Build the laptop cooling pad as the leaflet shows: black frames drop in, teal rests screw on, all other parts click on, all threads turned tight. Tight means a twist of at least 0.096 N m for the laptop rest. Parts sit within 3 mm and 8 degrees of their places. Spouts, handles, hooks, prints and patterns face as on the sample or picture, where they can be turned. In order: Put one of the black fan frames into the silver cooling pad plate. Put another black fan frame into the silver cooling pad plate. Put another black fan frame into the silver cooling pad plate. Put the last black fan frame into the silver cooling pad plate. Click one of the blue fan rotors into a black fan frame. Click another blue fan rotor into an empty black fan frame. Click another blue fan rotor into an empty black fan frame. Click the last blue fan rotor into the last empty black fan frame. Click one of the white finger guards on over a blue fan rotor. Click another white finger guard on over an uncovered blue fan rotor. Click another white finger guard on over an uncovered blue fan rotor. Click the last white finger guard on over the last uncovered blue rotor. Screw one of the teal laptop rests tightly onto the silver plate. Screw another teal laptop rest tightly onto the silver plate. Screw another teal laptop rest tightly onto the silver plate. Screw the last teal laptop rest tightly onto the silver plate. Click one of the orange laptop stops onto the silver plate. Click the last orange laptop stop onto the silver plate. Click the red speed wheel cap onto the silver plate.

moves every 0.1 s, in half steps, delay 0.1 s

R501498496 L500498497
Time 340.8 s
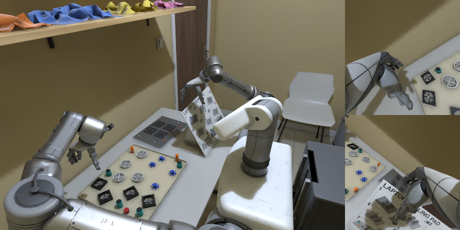C529 R522628515500600500410500543104t509490633i525612635m507613635r489613631e617628497 L404649421500600500590500457104t509510633i525388635m506387635r489387631e426592322

R501492496 L500492497
R501478499e499478501 L503480497e500484503
R501462499e499462501 L503462497e500466503
R501450496e499452501 L501450496e500458503
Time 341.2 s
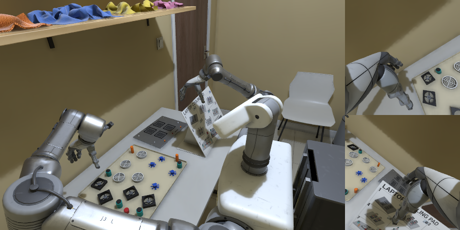C529 R522625515500600500410500543104t509490633i525612635m507613635r489613631e617627497 L404646422500600500590500457104t509510633i525388635m506387635r489387631e426591322

R501450496e499452501 L501450496e500460503
R501456496e499456501 L500456497e499462504
R501468499e501464499 L500470497e499466504
R501484499 L501486499
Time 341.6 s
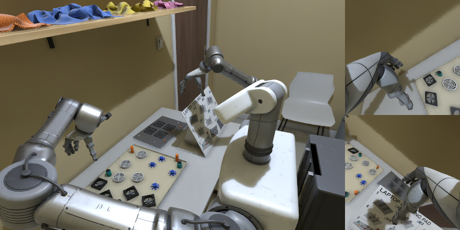C529 R522615515500600500410500543104t509490633i525612635m507613635r489613631e617617497 L403636421500600500590500457104t509510633i525388635m506387635r489387631e426581322

hold
hold
hold
hold
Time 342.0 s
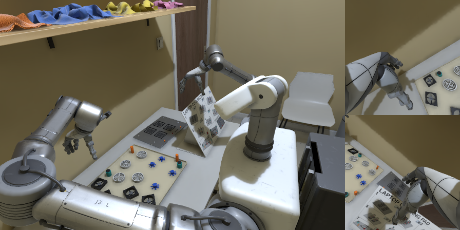C529 R522614515500600500410500543104t509490633i525612635m507613635r489613631e617615497 L404635422500600500590500457104t509510633i525388635m506387635r489387631e426579322

hold
L501498496 B501496498
B503490493
B504483488
B506476483
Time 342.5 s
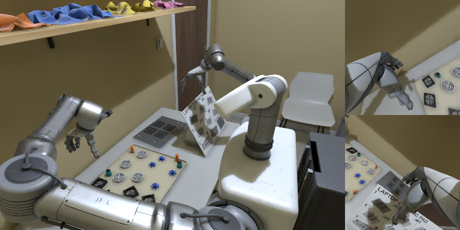C529 R525614517500600500410500544104t509490633i525612635m507613635r489613631e619615499 L405635426500600500590500456104t509510633i525388635m506387635r489387631e426579326

B507469479
B509463474
B510458470
B511453467
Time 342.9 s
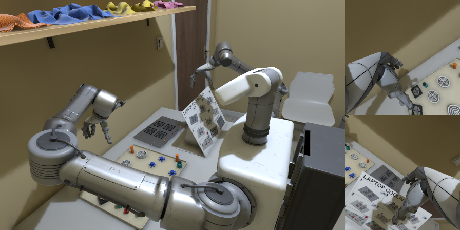C529 R540614535500600500414500551104t509490633i525612635m507613635r489613631e631615508 L414635451500600500586500449104t509510633i525388635m506387635r489387631e427579347

B512448464
B513443461
B513440458
B514437456
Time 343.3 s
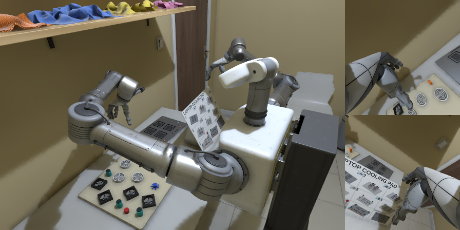C529 R567614559500600500420500560104t509490633i525612635m507613635r489613631e653615522 L432635491500600500580500440104t509510633i525388635m506387635r489387631e433579384

B514435455
B514434454
B514434454
B515434454
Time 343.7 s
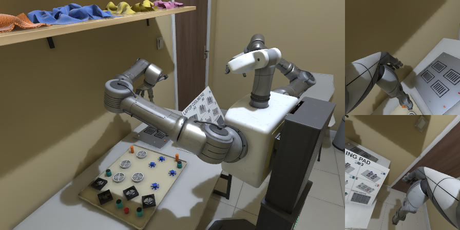C529 R603615585500600500429500571104t509490633i525612635m507613635r489613631e683615536 L461635536500600500571500429104t509510633i525388635m506387635r489387631e447578430

B515435455
B514437456
B513439458
B512443460
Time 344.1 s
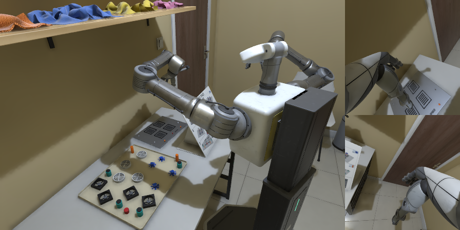C529 R642615606500600500439500580104t509490633i525612635m507613635r489613631e715615545 L494635577500600500561500420104t509510633i525388635m506387635r489387631e466578473

B512447463
B511452466
B510457470
B509463474
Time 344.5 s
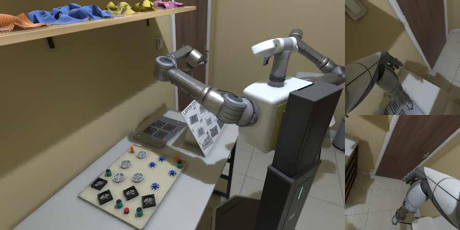C529 R676615617500600500449500586104t509490633i525612635m507613635r489613631e742615550 L525635605500600500551500414104t509510633i525388635m506387635r489387631e486578506

B508470479
B506476483
B504482487
B503489492
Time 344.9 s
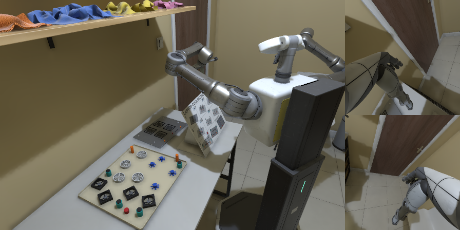C529 R694615623500600500454500589104t509490633i525612635m507613635r489613631e758615551 L543635619500600500546500411104t509510633i525388635m506387635r489387631e500578525

hold
hold
hold
hold
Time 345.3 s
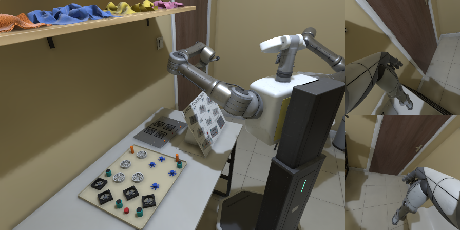C529 R697614623500600500455500589104t509490633i525612635m507613635r489613631e762615552 L546635621500600500545500411104t509510633i525388635m506387635r489387631e503579529

hold
hold
hold
hold
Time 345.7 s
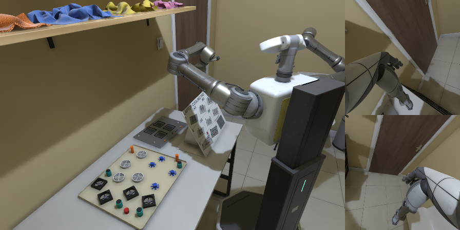C529 R697615623500600500455500589104t509490633i525612635m507613635r489613631e762615551 L546635621500600500545500411104t509510633i525388635m506387635r489387631e503579529

hold
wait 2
Lr500503500
Lr499526500
Li501500500r499558482
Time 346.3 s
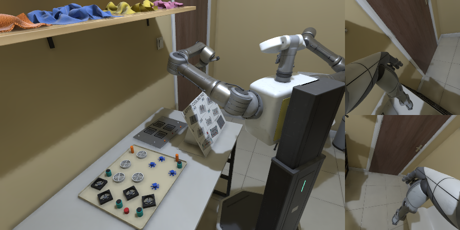C529 R697614623500600500455500589104t509490633i525612635m507613635r489613631e762615551 L546635621500600500545500411104t509510633i525388635m506387635r489387631e503579529

Lr500564454
Lr501541445
Lr502515461
Lr501502485
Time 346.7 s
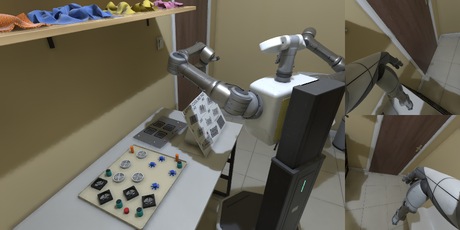C529 R697614623500600500455500589104t509490633i525612635m507613635r489613631e762615551 L546635621500600500545500411104t509510633i526388635m506387635r488456590e503579529

Lr501500493
E502500
E516499
E541496
